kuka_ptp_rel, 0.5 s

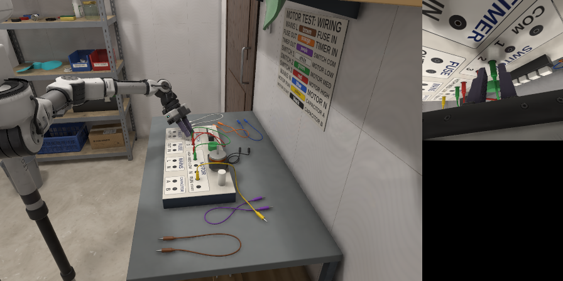R joints -94 87 102 67 -128 -66 78, 646 473 75, 47 -37 -80, 63 78 0, 20. Torso joints 674. Base. Camera 622 -579 636, 10 86 -50, 99 -12 -1

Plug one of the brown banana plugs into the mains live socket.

PTP_REL {A1 -3.50, A2 7.91, A3 -1.09, A4 1.33, A5 -4.09, A6 -7.19, A7 -1.82}
SET_torso({t1 -1.2})
